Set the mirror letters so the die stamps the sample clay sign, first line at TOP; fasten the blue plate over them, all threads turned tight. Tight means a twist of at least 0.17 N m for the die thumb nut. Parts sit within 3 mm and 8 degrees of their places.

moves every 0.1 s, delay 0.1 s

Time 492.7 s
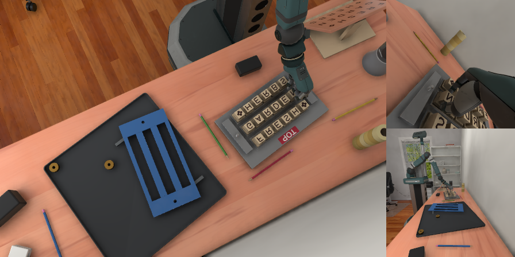C576 R589760346495599489554494416013t515527625i515565625m507544569e555632411

R500503499502500501500
R501504498505500503500
R502503498505500503500
R502503499503500502500
hold
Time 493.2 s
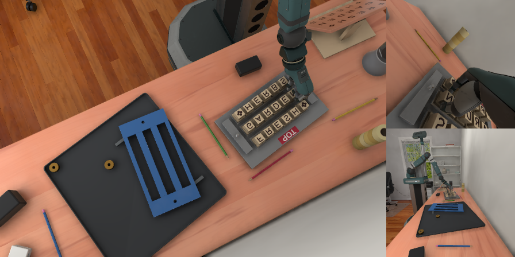C576 R589762346492600495554500416013t515527625i515564625m507544569e555632411

hold
R500501500500500500500
hold
Rt500503499i500498500
Rt500501500i500499500
Rt500499500i500501500
Rt500497500i500503500
Rt500496500i500505500
hold
Ri500503500m500500502
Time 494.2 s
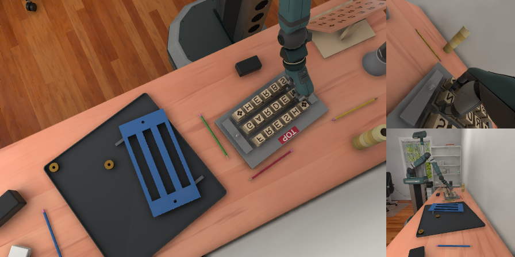C576 R589762346492600495554500416018t515523625i515568625m507544569e555633410

Ri500502500m500499503
R500499501i500502500
R500492501m499500502
R500484500t500500499
R498473498500501500500m500500502
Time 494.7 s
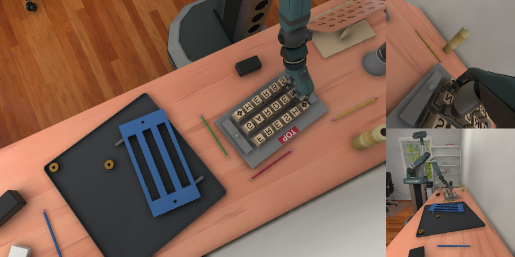C576 R589760346492600495554500416020t515522625i515571625m506543572e555632411

R495465495500503499500t500501500
R484462486501508497500
R472464476501514495500
R462467468501519493500
R457469463501521492500
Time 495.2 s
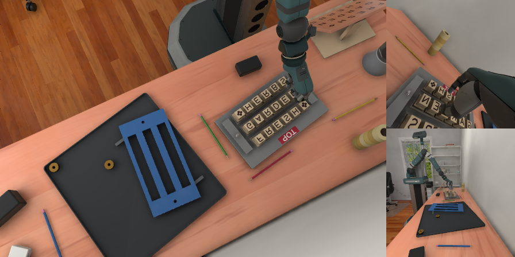C576 R582743339497600497542499409020t515522625i515571625m507543574e549623417

R454470462501522491500
R452471461500522491500
R451472461500522491500
R451472461500521491500
R452472461499521491500
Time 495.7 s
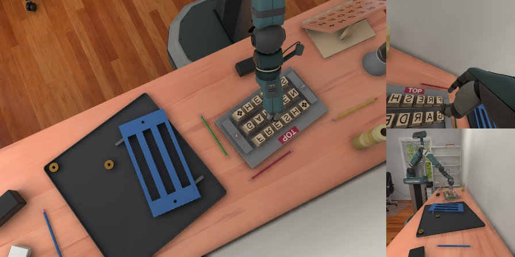C576 R559728320512599497504496400019t515523625i515571625m507543574e537620416

R452473462498520491500
R456475466498518492500
R461478470498516493500
R470483477499512494500
R479489485499508496500
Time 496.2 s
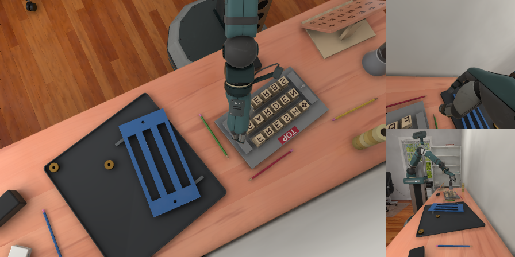C576 R539715302525596489472497404019t515523625i515571625m507543574e528622413

R489495493
hold
hold
hold
B496500500
R500499500 B483500500
